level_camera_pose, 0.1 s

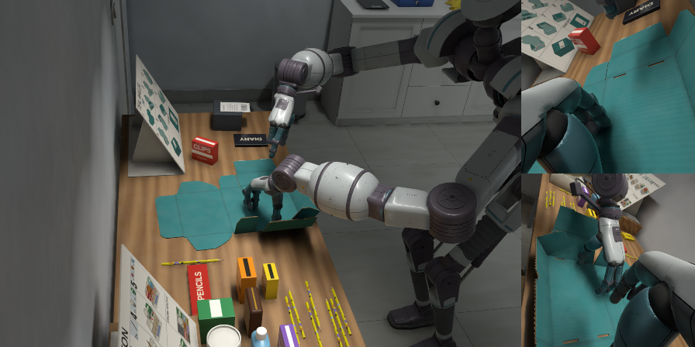R 123 1008 1649, -7 99 -9, -37 -11 -92, 53, tips 21 8 153, 22 110 155, 8 54 93. L 84 1125 1443, -1 100 0, 63 1 -78, 86, tips 21 -4 153, 30 -111 154, 6 -110 154. Base. Camera 1147, 4 56 83, 100 -7 0
R531752662493599491463489408053t500500500i500500500m500500500 L521781611499600500563501422086t500500500i500500500m500500500 B500500500

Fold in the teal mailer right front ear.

R533754664490599488456485412039t501511488i500490492m500499500 L521788611500600501562501422070t499490501m500492503
